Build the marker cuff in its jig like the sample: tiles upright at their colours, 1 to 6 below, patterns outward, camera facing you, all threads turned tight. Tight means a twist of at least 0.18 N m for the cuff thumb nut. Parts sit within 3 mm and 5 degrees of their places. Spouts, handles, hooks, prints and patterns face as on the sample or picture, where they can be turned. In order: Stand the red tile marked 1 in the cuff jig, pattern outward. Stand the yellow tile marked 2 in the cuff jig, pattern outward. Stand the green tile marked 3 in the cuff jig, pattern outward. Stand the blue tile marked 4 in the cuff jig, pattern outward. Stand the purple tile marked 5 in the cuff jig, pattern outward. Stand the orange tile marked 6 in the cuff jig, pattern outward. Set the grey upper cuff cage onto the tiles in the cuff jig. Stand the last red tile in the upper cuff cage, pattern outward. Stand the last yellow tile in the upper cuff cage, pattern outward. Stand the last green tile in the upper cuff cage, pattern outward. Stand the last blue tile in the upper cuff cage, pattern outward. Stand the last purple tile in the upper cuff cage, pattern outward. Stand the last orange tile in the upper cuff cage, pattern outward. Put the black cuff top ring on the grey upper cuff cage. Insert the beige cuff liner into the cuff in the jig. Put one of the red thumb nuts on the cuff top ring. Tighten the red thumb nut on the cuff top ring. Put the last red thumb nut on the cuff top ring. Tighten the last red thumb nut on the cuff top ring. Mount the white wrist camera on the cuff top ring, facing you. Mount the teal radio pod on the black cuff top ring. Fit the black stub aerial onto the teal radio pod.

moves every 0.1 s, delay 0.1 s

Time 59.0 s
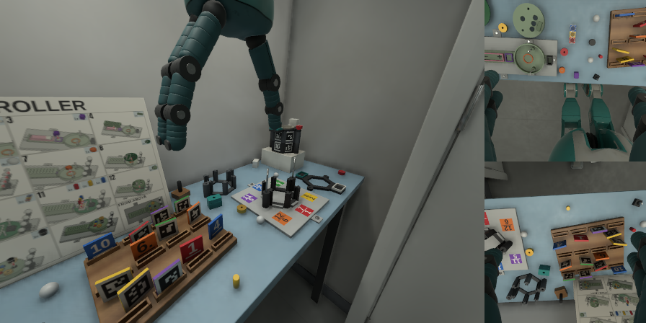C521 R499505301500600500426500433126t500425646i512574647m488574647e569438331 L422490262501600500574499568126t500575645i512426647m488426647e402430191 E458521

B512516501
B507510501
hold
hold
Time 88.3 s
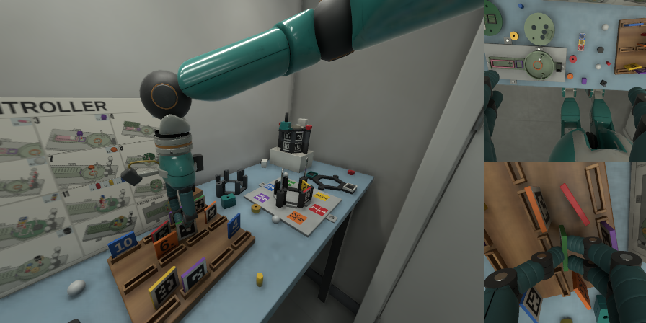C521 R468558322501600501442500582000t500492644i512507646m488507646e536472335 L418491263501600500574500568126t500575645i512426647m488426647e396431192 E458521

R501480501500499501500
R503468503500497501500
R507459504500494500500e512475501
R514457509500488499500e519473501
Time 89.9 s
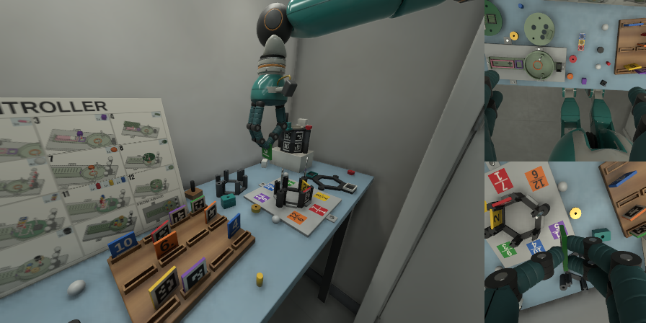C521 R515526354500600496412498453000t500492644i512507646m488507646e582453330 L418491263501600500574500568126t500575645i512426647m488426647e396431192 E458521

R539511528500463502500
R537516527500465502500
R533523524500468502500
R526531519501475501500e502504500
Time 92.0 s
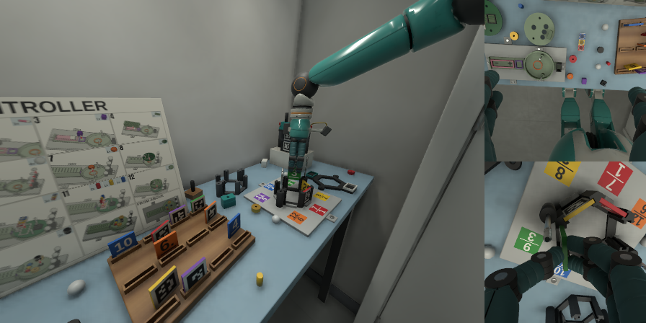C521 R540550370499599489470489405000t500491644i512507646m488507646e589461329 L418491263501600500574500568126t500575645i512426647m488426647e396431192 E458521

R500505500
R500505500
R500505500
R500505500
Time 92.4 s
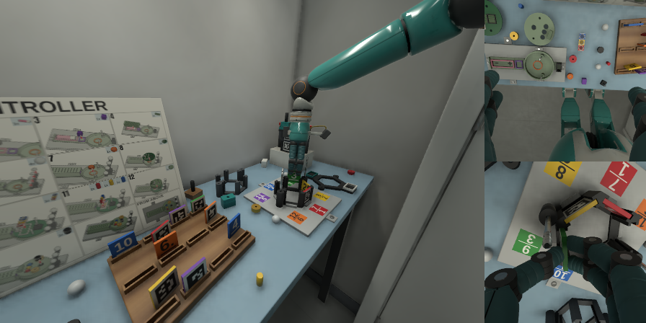C521 R540553370499599489471489405000t500491644i512507646m488507646e588462329 L418491263501600500574500568126t500575645i512426647m488426647e396431192 E458521

R500505500
R500505500
R500504500
R500503500
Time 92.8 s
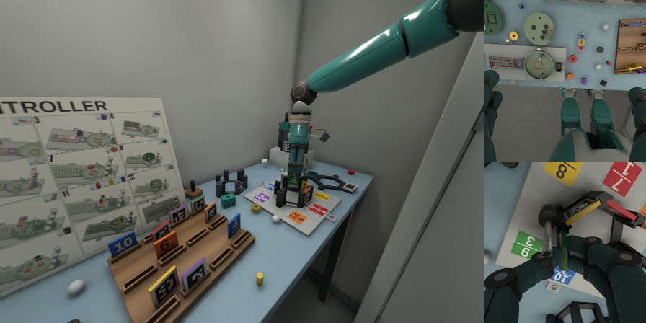C521 R540555370499599489471489405000t500491644i512507646m488507646e588463329 L418491263501600500574500568126t500575645i512426647m488426647e396431192 E458521

R500501500
hold
hold
Rt500515493i500486493m500487494
Rt500499500i500499500m500499500
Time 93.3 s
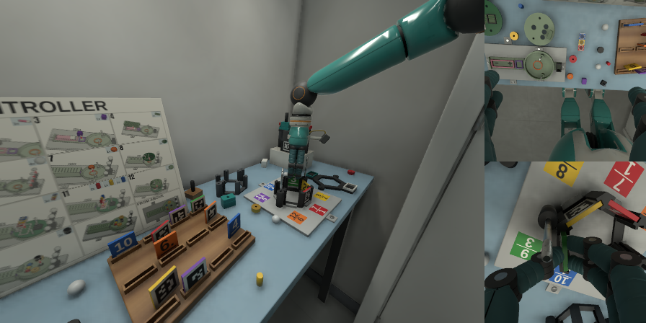C521 R540556370499599489471489405000t500491644i512507646m488507646e588464330 L418491263501600500574500568126t500575645i512426647m488426647e396431192 E458521

Rt500499500i500501500m500501500
Rt500498500i500503500m500503500
Rt500498499i500504499m500504499
Rt500495500i500506500m500507500
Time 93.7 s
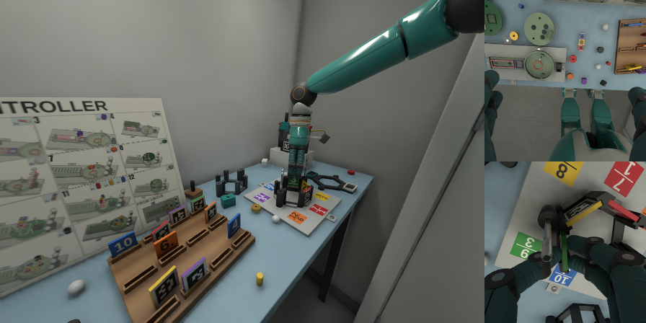C521 R540556370499599489471489405004t500488645i512510646m488510646e588464330 L418491263501600500574500568126t500575645i512426647m488426647e396431192 E458521

Rt500495500i500506500
Rt500497501
hold
Rt500499501
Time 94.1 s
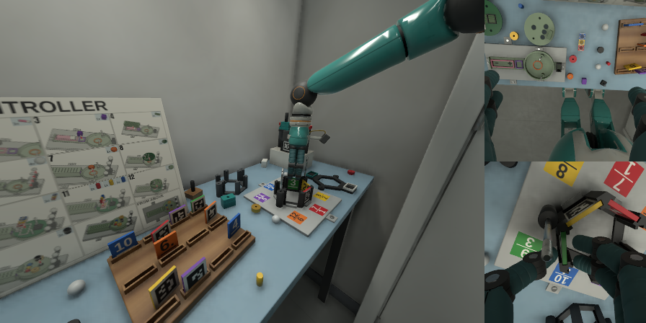C521 R540556370499599489471489405015t500484645i512516646m488516646e588464330 L418491263501600500574500568126t500575645i512426647m488426647e396431192 E458521

hold
hold
hold
hold
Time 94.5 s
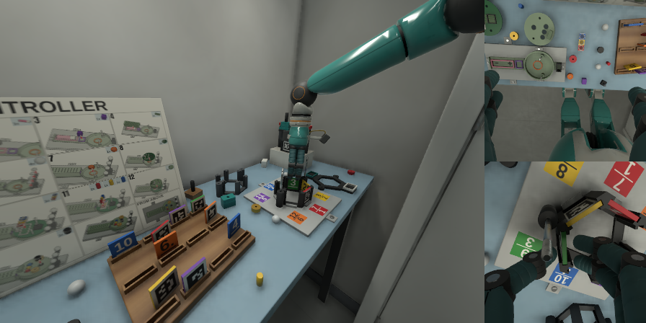C521 R540556370499599489471489405016t500483646i512516646m488516647e588464330 L418491263501600500574500568126t500575645i512426647m488426647e396431192 E458521

hold
R500489500
R499477498500499500500
R494465493500495500500
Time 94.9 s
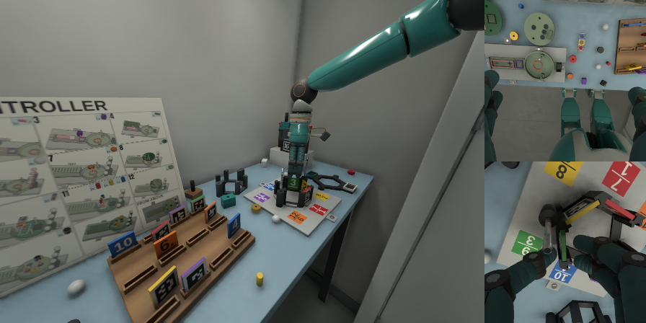C521 R540552370499599489471489405016t500483646i512516646m488516647e588463329 L418491263501600500574500568126t500575645i512426647m488426647e396431192 E458521

R488459486501490501500
R479462478502483501500
R472470470502477501500
R467479465503473502500e494490501
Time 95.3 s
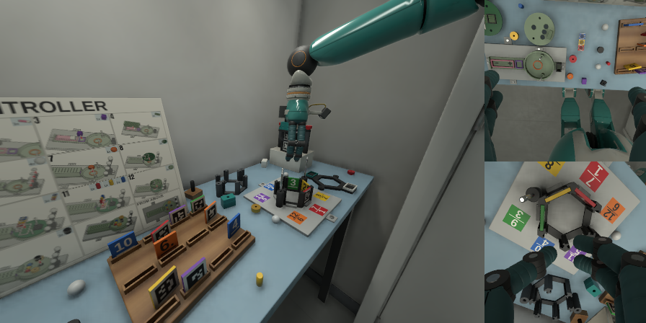C521 R532536363499600491490491401016t500483646i512516646m488516647e591457327 L418491263500600500574500568126t500575645i512426647m488426647e396431192 E458521

R465487463503471502500
R463494461503471501500
R463498461503470501500
R463503462502470501500
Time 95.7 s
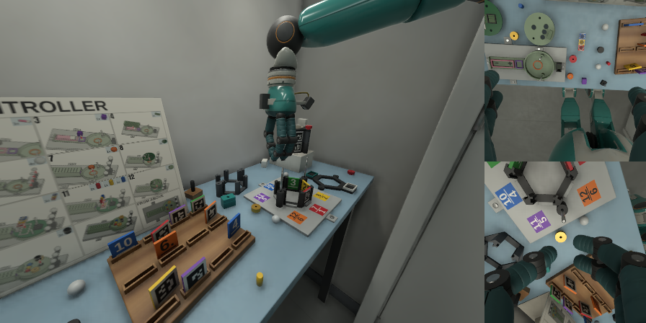C521 R516531346500600496534496406016t500483646i512516646m488516647e587454328 L418491263501600500574500568126t500575645i512426647m488426647e396431192 E458521

R463508462502471501500
R464515463502472500500e465510513
R467522467502474500500
R474532474502480500500
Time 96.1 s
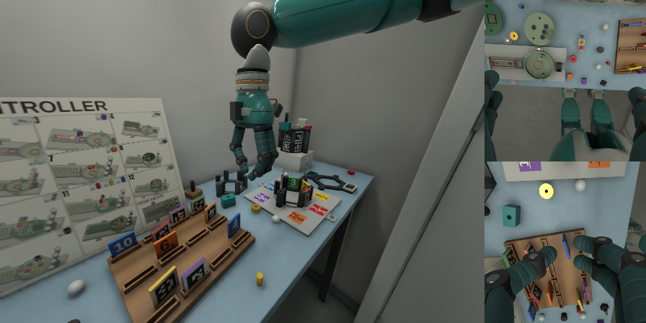C521 R500536330501600499571499430016t500483646i512516646m488516647e574458334 L418491263500600500574500568126t500575645i512426647m488426647e396431192 E458521

R483539482501486500500
R491534491500492500500
R497525497
R500513499
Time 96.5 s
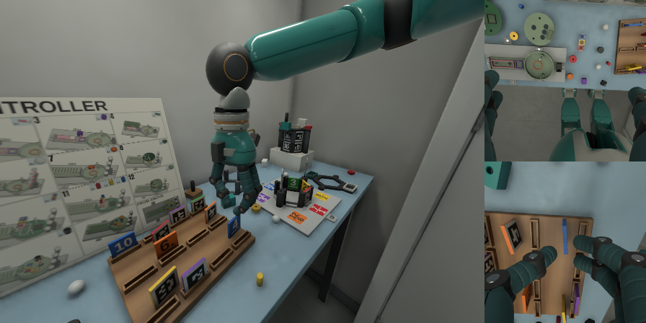C521 R493551323502600501583499445016t500483646i512516646m488516647e562467337 L418491263500600500574500568126t500575645i512426647m488426647e396431192 E458521

R500504500
hold
hold
hold
R500505500500500501500
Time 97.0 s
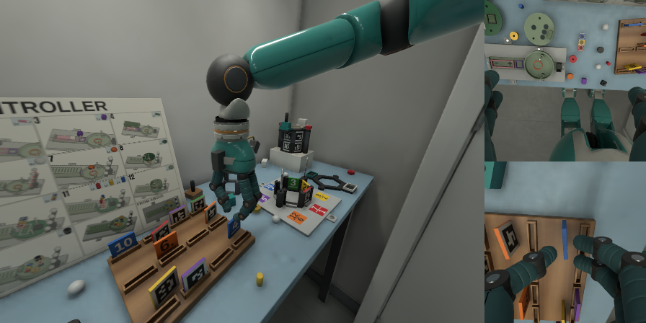C521 R493553323502600501583499444016t500483646i512516646m488516647e561469337 L418491263501600500574500568126t500575645i512426647m488426647e396431192 E458521

R500511500
R501513500
R500511500
R500507500
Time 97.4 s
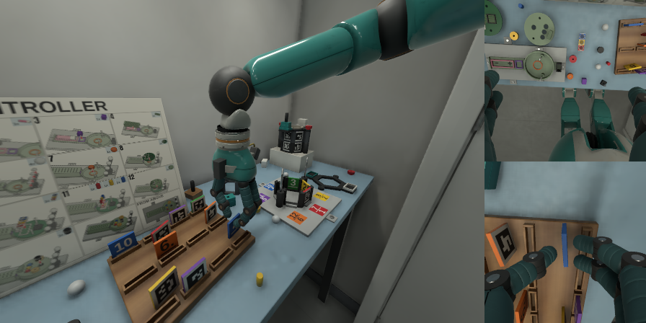C521 R493557323501600501583500444016t500483646i512516646m488516647e561471337 L418491263501600500574500568126t500575645i512426647m488426647e396431192 E458521

hold
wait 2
Rt500505500i500496501m500495500
hold
Rt500505500i500496500m500495500
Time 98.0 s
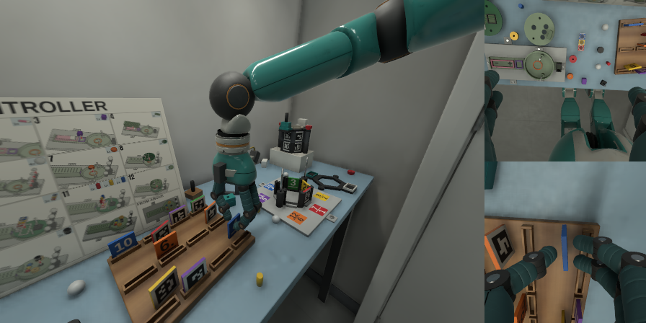C521 R493559323501600501583500444014t500484646i512516646m488515647e561472337 L418491263501600500574500568126t500575645i512426647m488426647e396431192 E458521

Rt500505500i500494500m500495500
Rt500505500i500494500m500495500
Rt500505500i500495500m500495500
Rt500506497i500495498m500496498
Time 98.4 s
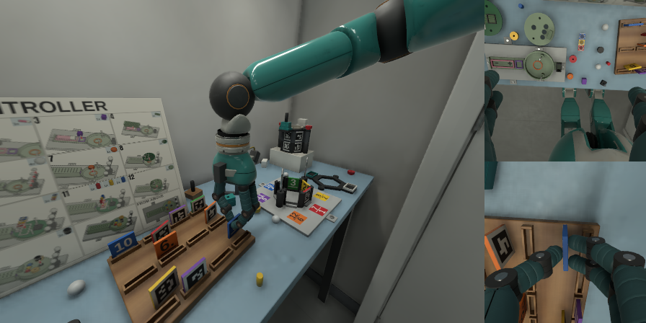C521 R493558323501600501583500444003t500490646i512510647m488509647e561472337 L418491263501600500574500568126t500575645i512426647m488426647e396431192 E458521

Rt500518490i500486493m500486493
Rt500529481i500477487m500478487
Rt500531478i500475485m500475485
Rt500531479i500475486m500475486
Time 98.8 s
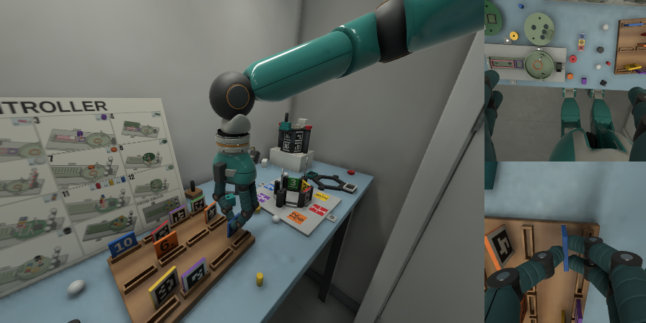C521 R493558323501600501583500444000t500492645i512508647m488508646e561472337 L418491263501600500574500568126t500575645i512426647m488426647e396431192 E458521

Rt500530480
hold
hold
R500489500
R501477501
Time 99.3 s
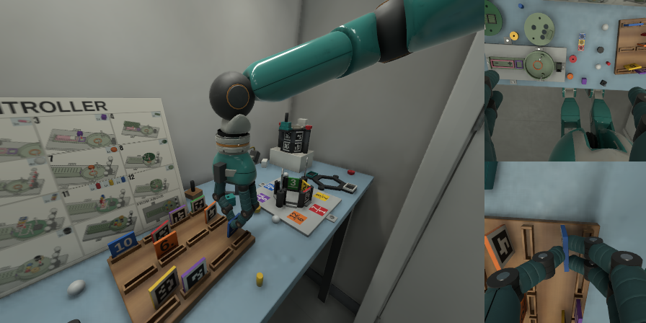C521 R493559323501600501583500444000t500492644i512508646m488508646e561472337 L418491263501600500574500568126t500575645i512426647m488426647e396431192 E458521

R504466505500501500500e510477499
R509459511499502499500
R517461521499503499500
R524468531499505499500
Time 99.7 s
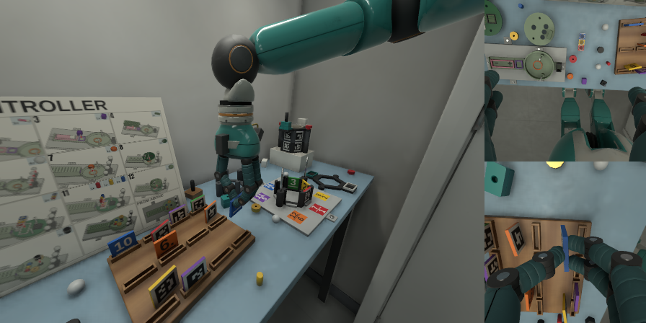C521 R495544326501600500582499443000t500492644i512508646m488508646e565463336 L418491263501600500574500568126t500575645i512426647m488426647e395431192 E458521

R529479537498506498500
R531488540498506498500
R532495542498506498500
R532499542498506498500
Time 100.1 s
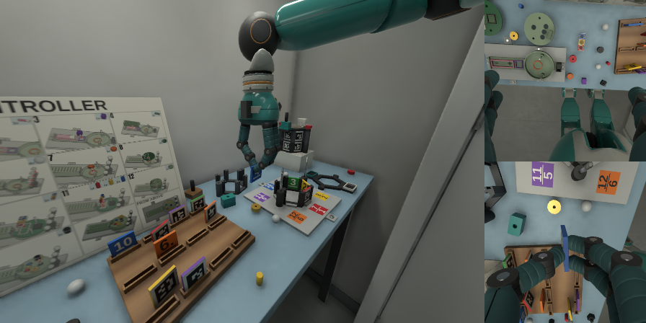C521 R508534341503600497577496436000t500492644i512508646m488508646e578457333 L418491263501600500574500568126t500575645i512426647m488426647e395431192 E458521

R532504542499506498500e512498495
R531509541499506498500e507499497
R528517537499506498500
R524524531499505499500
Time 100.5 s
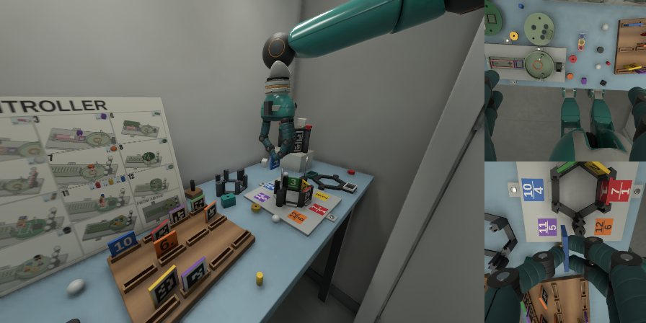C521 R522535359506600494570492430000t500492644i512508646m488508646e583457331 L418491263501600500574500568126t500575645i512426647m488426647e395431192 E458521

R514525519
R505521507501501499500
R500512501
hold
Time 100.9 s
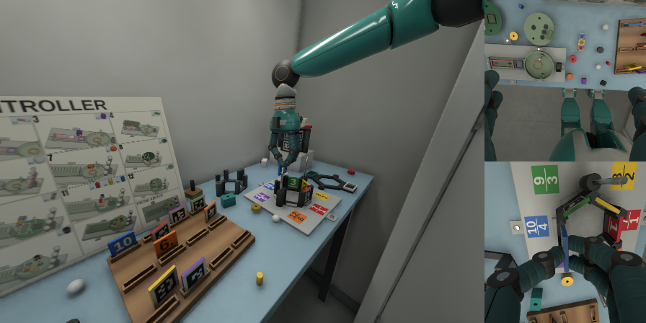C521 R529545368507599492567490426000t500492644i512508646m488508646e582461331 L418491263500600500574500568126t500575645i512426647m488426647e395431192 E458521

hold
hold
R500501499501500500500
R499503499503500499500
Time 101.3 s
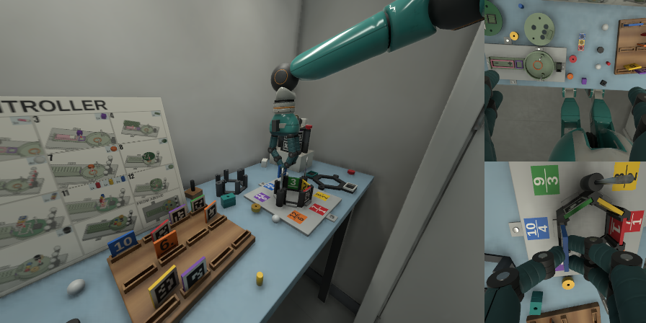C521 R529546368507600493567490426000t500492644i512508646m488508646e582462332 L418491263500600500574500568126t500575645i512426647m488426647e395431192 E458521

R499505498503500499500
R499505498503500499500
R500505499502500499500
R500505500
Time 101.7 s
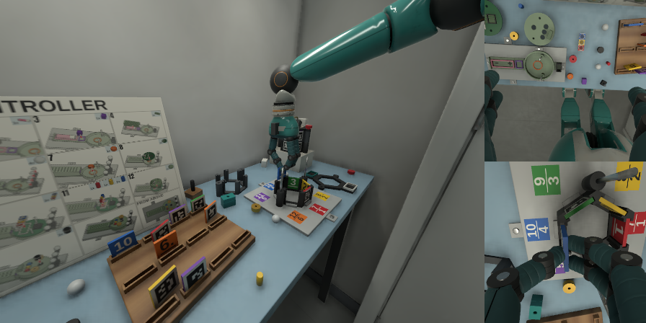C521 R529548368508600497567492426000t500492644i512508646m488508646e582462332 L418491263501600500574500568126t500575645i512426647m488426647e395431192 E458521

R500506500
R500506500t500529481i500474485m500474485
R500505500
R500505500
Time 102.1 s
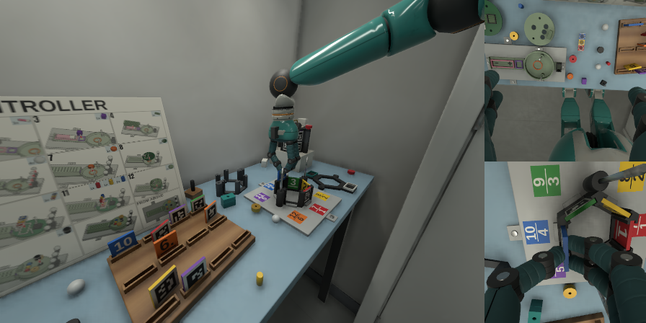C521 R529550368509600498567493426000t500492644i512508646m488508646e582463332 L418491263501600500574500568126t500575645i512426647m488426647e395431192 E458521

R500505500
R500505500
R500505500
R500505500
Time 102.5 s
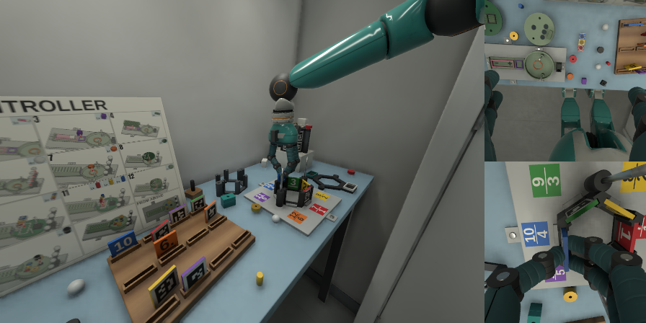C521 R529553368509600498567493426000t500492645i512508646m488508646e581464332 L418491263501600500574500568126t500575645i512426647m488426647e395431192 E458521

R500505500
R500505499
R500504499
hold
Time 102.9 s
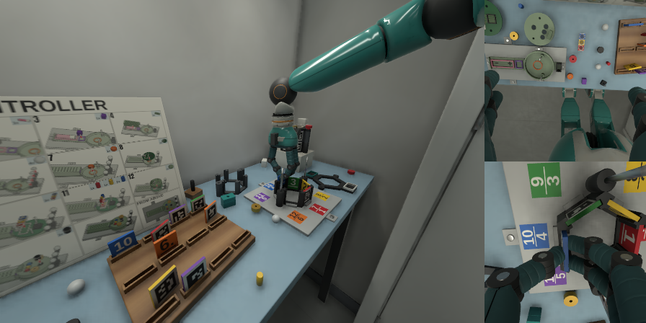C521 R529555368509600498567493426000t500492645i512508646m488508646e581465332 L418491263501600500574500568126t500575645i512426647m488426647e395431192 E458521

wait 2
Rt500516492i500486494m500486494
Rt500501500i500499500m500499500
Rt500499500i500501500m500501500
R499500500t500498500i500503500m500503500
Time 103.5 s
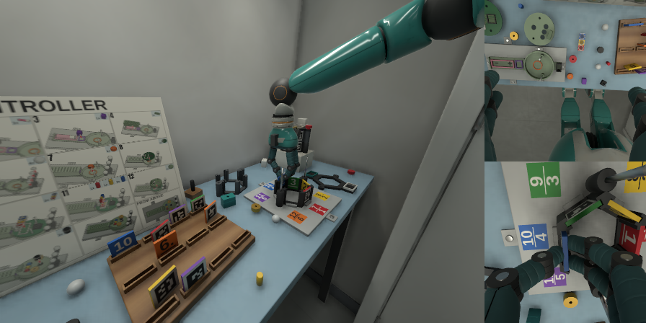C521 R529555368509600498567493426001t500491645i512509647m488509647e581465332 L418491263501600500574500568126t500575645i512426647m488426647e395431192 E458521

Rt500497499i500503499m500503499
Rt500494499i500506499m500506499
Rt500494500i500505500m500505500
hold
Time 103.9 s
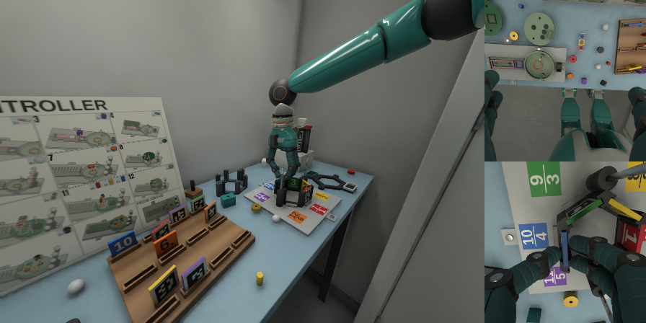C521 R529555368509600498567493426010t500486645i512513646m488513646e581465333 L418491263501600500574500568126t500575645i512426647m488426647e395431192 E458521

hold
hold
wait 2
R500491500
R498480499500503500500
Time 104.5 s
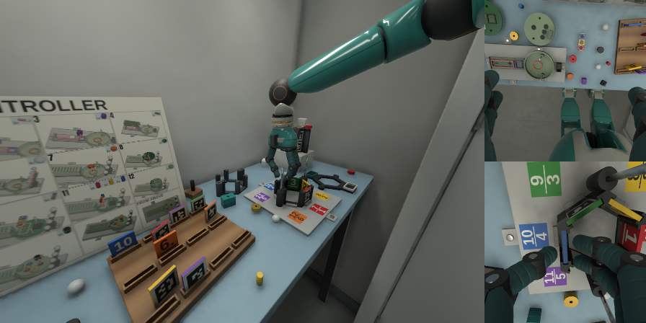C521 R529555368509600498567493426015t500483645i512516646m488516646e581465333 L418491263501600500574500568126t500575645i512426647m488426647e395431192 E458521

R492470495501511500500
R484465490502521500500
R474467485503533501500e492486501
R467475481503543501500
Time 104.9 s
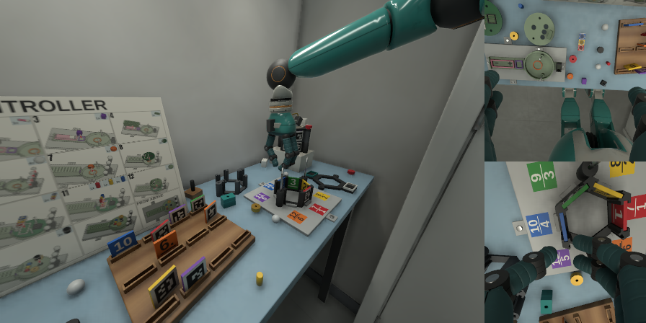C521 R525543365508600499553495416015t500483645i512516646m488516646e582461332 L418491263500600500574500568126t500575645i512426647m488426647e395431192 E458521

R463483480503548501500
R462489479503549502500
R462493479502549502500
R462495480502549502500e475499506
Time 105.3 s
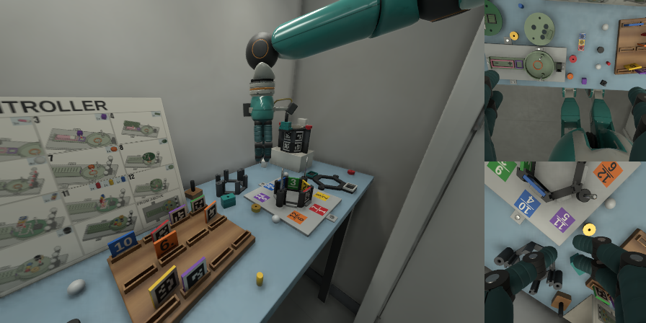C521 R509535357505600501487501401015t500483645i512516646m488516646e575458334 L418491263501600500574500568126t500575645i512426647m488426647e396431192 E458521

R463498479502549502500e473499505
R463499479502549503500e472502505
R462501480501549503500e471503504
R462504479500550504500e469504503
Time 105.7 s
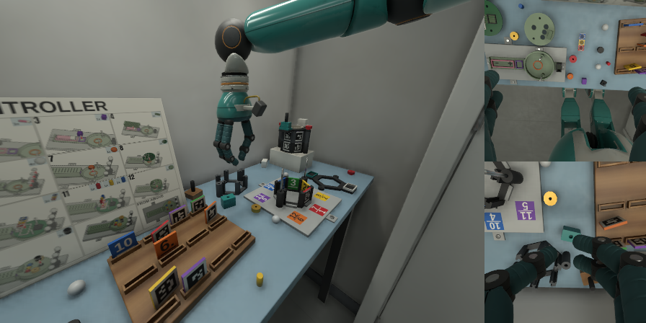C521 R492534348502600503423504436015t500483645i512516646m488516646e563459336 L418491263500600500574500568126t500575645i512426647m488426647e396431192 E458521

R462504480501550504500e469504501
R463508479500549503500e467507501
R463512479499549504500e466509499
R464518481499547504500e467512498
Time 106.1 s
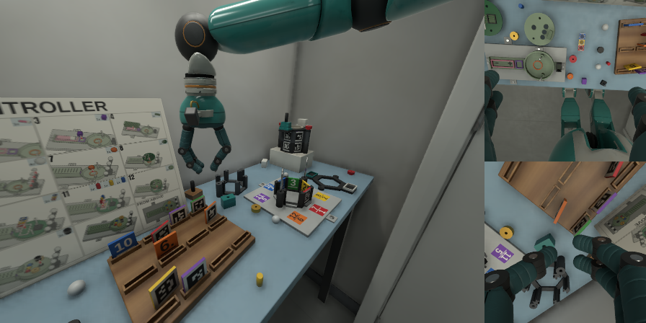C521 R475536339499600504400499505015t500483645i512516647m488516646e548461337 L418491263500600500574500568126t500575645i512426647m488426647e396431192 E458521

R469525484500540504500e470515497
R478533487499530503500e476520497
R487527494500517502500
R496521498500506501500
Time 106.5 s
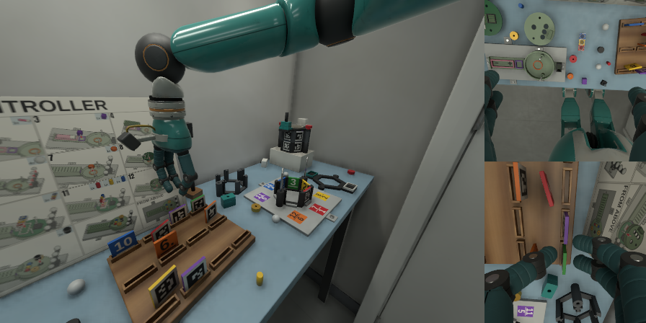C521 R461547331496600505421494560015t500483645i512516647m488516646e535467335 L418491263501600500574500568126t500575645i512426647m488426647e395431192 E458521

R500512499
R500504500
hold
hold
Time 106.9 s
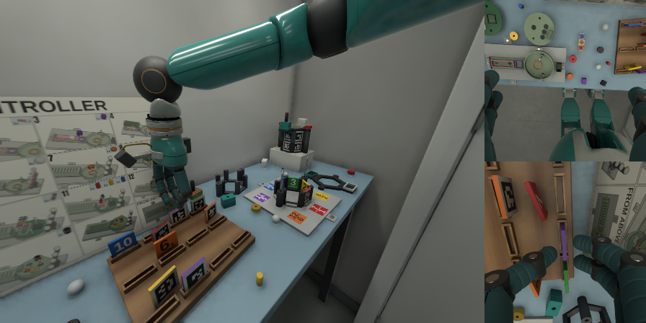C521 R460553331496600505424493565015t500483645i512516647m488516646e533471335 L418491263500600500574500568126t500575645i512426647m488426647e396431192 E458521

hold
R501506501
R502512501500501501500
R501513501
R500511501
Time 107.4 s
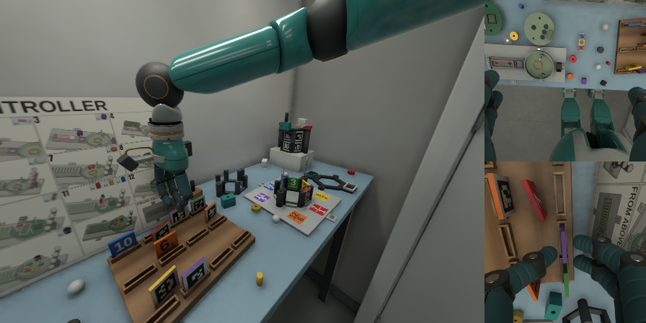C521 R461555331495600505424493565015t500483645i512516647m488516646e534472335 L418491263501600500574500568126t500575645i512426647m488426647e396431192 E458521

R500506500
hold
R500500500
hold
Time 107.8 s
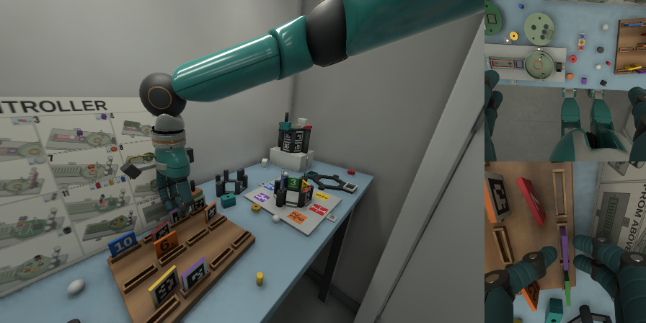C521 R461558331495600506425493565015t500483645i512516647m488516646e534474335 L418491263500600500574500568126t500575645i512426647m488426647e396431192 E458521

Rt500503500i500496500m500496500
Rt500504500i500495500
Ri500495500m500495500
Rt500504500i500495500m500495500
Rt500504500i500495500m500495500
